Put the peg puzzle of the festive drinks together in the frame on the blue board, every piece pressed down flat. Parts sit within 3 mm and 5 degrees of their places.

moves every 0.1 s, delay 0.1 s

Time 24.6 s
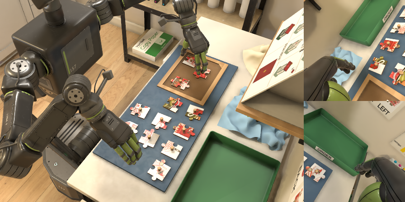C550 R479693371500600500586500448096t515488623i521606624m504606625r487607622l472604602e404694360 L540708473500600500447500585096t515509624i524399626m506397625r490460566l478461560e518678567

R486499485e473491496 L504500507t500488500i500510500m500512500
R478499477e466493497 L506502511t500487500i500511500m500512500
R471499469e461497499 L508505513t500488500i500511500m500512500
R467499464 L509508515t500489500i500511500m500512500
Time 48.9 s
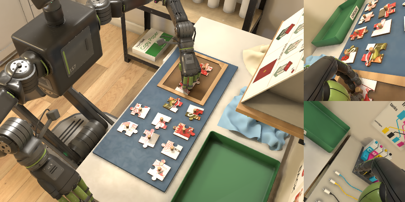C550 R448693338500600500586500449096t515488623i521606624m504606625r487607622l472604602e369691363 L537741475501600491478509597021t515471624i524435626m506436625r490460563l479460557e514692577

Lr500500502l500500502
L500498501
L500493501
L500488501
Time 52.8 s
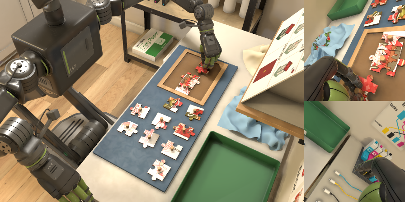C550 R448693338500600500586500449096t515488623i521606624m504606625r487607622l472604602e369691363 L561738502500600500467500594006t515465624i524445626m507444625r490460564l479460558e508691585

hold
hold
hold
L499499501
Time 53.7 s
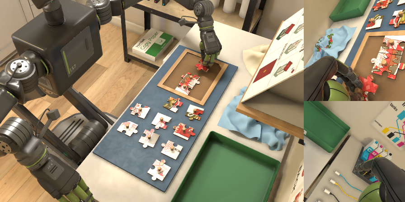C550 R448693338500600500586500449096t515488623i521606624m504606625r487607622l472604602e369691363 L559734502500600500466500594005t515465624i524445626m507444625r490460563l479460557e507690586

L482495495498495500500
L487506497499495501500
L492513499499497501500
L497514500499498501500
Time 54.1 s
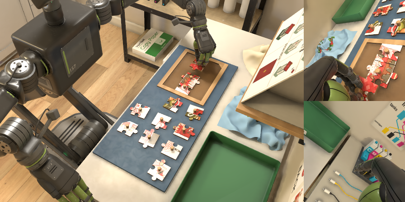C550 R448693338500600500586500449096t515488623i521606624m504606625r487607622l472604602e369691363 L553734500499600498460502592005t515465624i524445625m507444625r490460563l479460557e505691588

L499510501
L500505501
hold
hold
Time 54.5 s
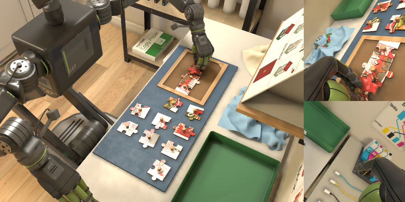C550 R448693338500600500586500449096t515488623i521606624m504606625r487607622l472604602e369691363 L553738500498600497458502591005t515465624i524445625m507444625r490460563l479460557e505691588

hold
L500501500
L500504500499500500500
L500505501
L500504501
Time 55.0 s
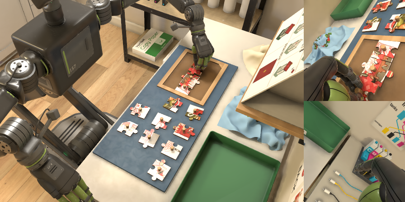C550 R448693338500600500586500449096t515488623i521606624m504606625r487607622l472604602e369691363 L553739500498600496459503591005t515465624i524445626m507444625r490460563l479460557e505691588

L500502500
L500501500
hold
L499500502
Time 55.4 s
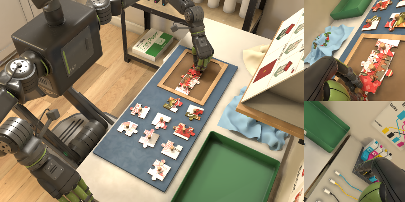C550 R448693338500600500586500449096t515488623i521606624m504606625r487607622l472604602e369691363 L553740500498600496459503591005t515465624i524445625m507444625r490460563l479460557e505692588

L499500501
L499500500
L499501500
L500501500
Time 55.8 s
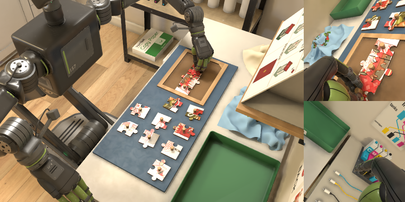C550 R448693338500600500586500449096t515488623i521606624m504606625r487607622l472604602e369691363 L552741500498600496459503591005t515465624i524445625m507444625r490460563l479460557e505692589

hold
hold
hold
L499501500
L499502500t501498500
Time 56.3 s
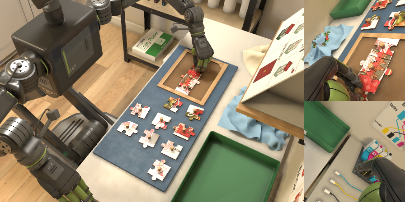C550 R448693338500600500586500449096t515488623i521606624m504606625r487607622l472604602e369691363 L553741500498600496459503591005t515465624i524445626m507444625r490460563l479460557e505692588

Lt500499500i500501500m500501500
L500498500t500501500i500499500m500499500
Lt500503500i500496500m500496500
Lt500505500i500494500m500494500
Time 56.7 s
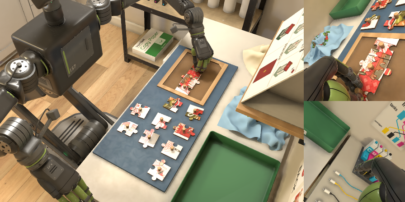C550 R448693338500600500586500449096t515488623i521606624m504606625r487607622l472604602e369691363 L552742500498600496459503591007t515466624i525445626m507444625r490460563l479460557e505692588

Lt500509500i500488500m500489500r500500501l500500501
Lt500506500r500500502l500500502
Li499494500
Lr500500502
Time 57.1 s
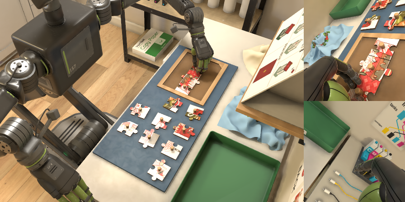C550 R448693338500600500586500449096t515488623i521606624m504606625r487607622l472604602e369691363 L553741500498600496459503591025t515474624i524433626m507433625r491460564l479460558e505692588

L500498501l500500501
L499493501
L499488500
L498485497
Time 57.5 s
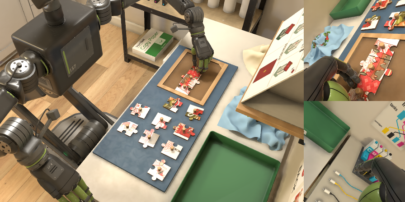C550 R448693338500600500586500449096t515488623i521606624m504606625r487607622l472604602e369691363 L552740500498600496458503591027t515474624i524433626m507432625r491460566l478460559e505691589

L495485492
Re500500499 L489487481501502500500e508493492
L482489470
L477493461501502499500
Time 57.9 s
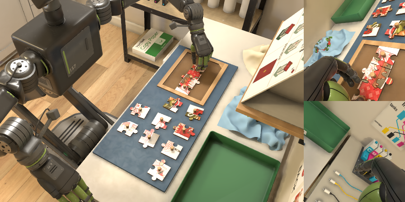C550 R448693338500600500586500449096t515488623i521606624m504606625r487607622l472604602e369691363 L549734494498600497460502592027t515474624i524433626m507432625r491460566l478460559e508689585

L474497456500503500500
L473499454500503500500e521495470
Re499498500 L472500454501503500500e521493466
L473499454501503499500e521494462
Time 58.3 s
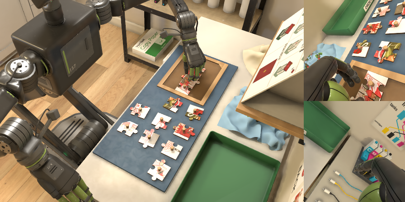C550 R448693338500600500586500449096t515488623i521606624m504606625r487607622l472604602e369691363 L538733475499600498463501593027t515474624i524433626m507432625r491460566l478460559e517687572

L472499454e519494460
Re500500500 L472500455500502500500
L473500455500503500500
L474502455500503499500
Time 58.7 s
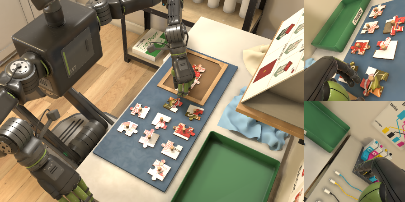C550 R448693338500600500586500448096t515488623i521606624m504606625r487607622l472604602e369690363 L526733455499600499467500594027t515474624i524433626m507432625r491460566l478460559e525684552

L473505456500502499500
L476506460500502500500
L479506466500503500500
L486505479
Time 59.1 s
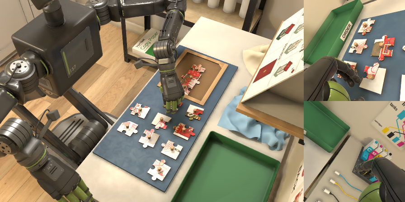C550 R448693337500600500586500448096t515488623i521606624m504606625r487607622l472604602e369691363 L515736436500600500470500596027t515474624i524433626m507432625r491460566l478460559e527685532

L493503490
L497501498
hold
hold
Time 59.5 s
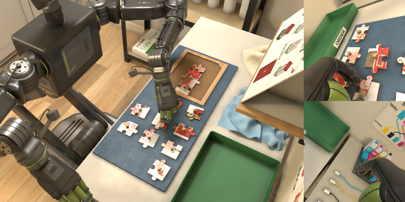C550 R448693338500600500586500449096t515488623i521606624m504606625r487607622l472604602e369691363 L512737432500600500471500596027t515474624i524433626m507432625r491460566l478460559e527686529

L500499501
L500500501
L500502502
L500505502
L499507502
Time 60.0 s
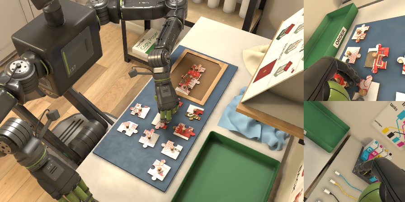C550 R448693338500600500586500449096t515488623i521606624m504606625r487607622l472604602e369691363 L512738432500600500471500596027t515474624i524433626m507432625r491460566l478460559e527687529

L499508502t500495500i500506500m500504500
L500506501
L500503501i500506500m500504500
Lt500496500i500506499m500504500
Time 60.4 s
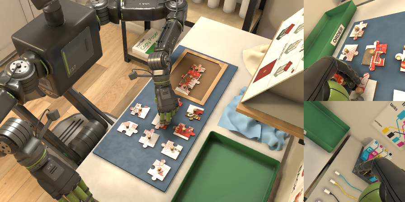C550 R448693338500600500586500449096t515488623i521606624m504606625r487607622l472604602e369691363 L512741432500600500471500596018t515470624i524438626m507436625r491460566l478460559e527689529

Lt500496500i500506500m500504500
Lt500496500m500504500
Lt500496500m500504500
Lt500496500m500504500
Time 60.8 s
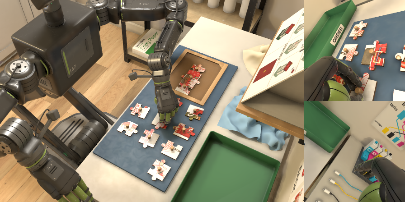C550 R448693338500600500586500449096t515488623i521606624m504606625r487607622l472604602e369691363 L512741432500600500471500596010t515466624i524443626m507440625r491460566l478460559e527689529

Lt500498499i500503499m499500500
L500497501m500499500r500500498l501500499
L500494501t500497499i499505499m500501500l501500498
L500490501r500500498
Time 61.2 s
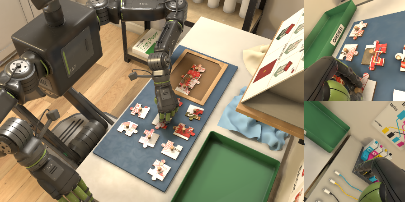C550 R448693338500600500586500448096t515488623i521606624m504606625r487607622l472604602e369691363 L512741432500600500471500596006t515465624i524445625m506441625r491460565l479460559e527688529

L500488501m500502500r499499498
L500488501l500500499
L499490502t501497499i500501499
L499493502
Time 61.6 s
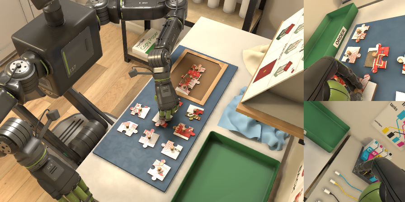C550 R448693338500600500586500449096t515488623i521606624m504606625r487607622l472604602e369691363 L512737432500600500471500596005t515465624i523447626m506442625r490459563l479460557e527686529

L500497501
hold
L500499501500501500500
Le500497500
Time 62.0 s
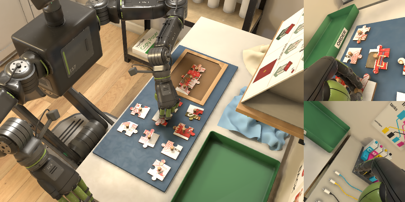C550 R448693338500600500586500448096t515488623i521606624m504606625r487607622l472604602e369691363 L512736432500600500472500596005t515464624i524446625m506442626r490459563l479460557e527686529

hold
hold
L500497503500498500500
L500494505500495500500
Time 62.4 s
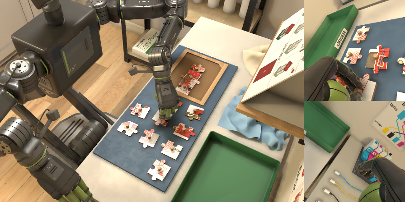C550 R448693338500600500586500449096t515488623i521606624m504606625r487607622l472604602e368690363 L512736432500600500472500596005t515464624i524446625m506442626r490459563l479460557e527685530

L502491510499490499500
L503491516499485499500
L504492521499483500500
L505494524499482500500
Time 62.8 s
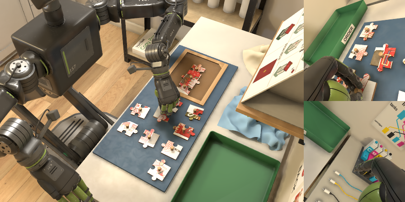C550 R448693338500600500586500448096t515488623i521606624m504606625r487607622l472604602e368690363 L513732437501600499456501590005t515464624i524446625m506442626r490459563l479460557e527683534

L505496525500482499500e499494513
L505498524500482499500e499493512
L505499524500482500500
L505499524500482500500
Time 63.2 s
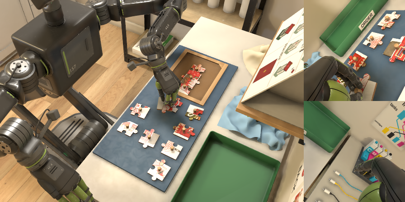C550 R448693338500600500586500449096t515488623i521606624m504606625r487607622l472604602e369690363 L515731446502600498436503576005t515464624i524446625m506442626r490459563l479460557e527681538

L505500524500483499500
L505500524500483499500
L505499524500482499500
L505499524501482499500
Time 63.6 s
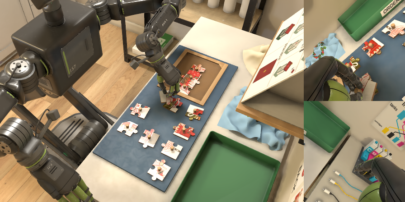C550 R448693338500600500586500449096t515488623i521606624m504606625r487607622l472604602e369690363 L518731457503600498416504554005t515464624i524446625m506442626r490459563l479460557e526681543

L505499524501482500500
L505499524500482500500e498495505
L505499524500482499500
L505499524500482499500
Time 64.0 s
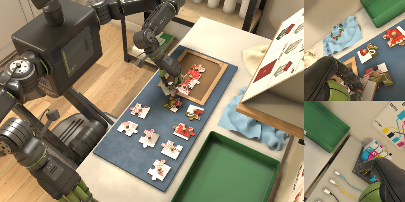C550 R448693338500600500586500449096t515488623i521606624m504606625r487607622l472604602e369690363 L521731467504600499404505529005t515464624i524446625m506442626r490459563l479460557e525680546

L505501524501482499500
L505502524501482499500
L505505522501483499500e499496503
L504508518500483499500e499492499
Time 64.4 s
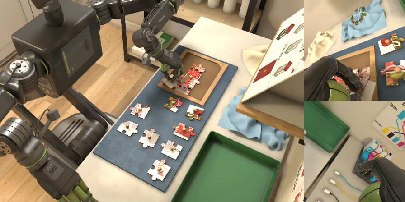C550 R448693338500600500586500449096t515488623i521606624m504606625r487607622l472604602e369690363 L523732477506600500400506502005t515464624i524446625m506442626r490459563l479460557e525680548

L502510512500483500500e500491491
L501511507501484500500e501491485
L500509503501488499500e501492484
L500506501500493499500e501495491
